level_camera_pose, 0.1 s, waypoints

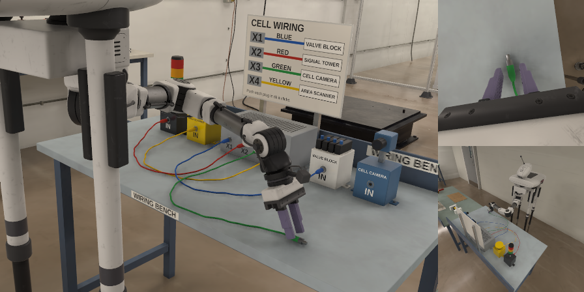R 211 558 1010, 32 90 -28, -65 0 -76, 32. Base. Camera 584, 2 33 94, 100 -5 0
R553639502532590472435500424032 B500500500

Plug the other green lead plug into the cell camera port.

R553642503532590472434500425000
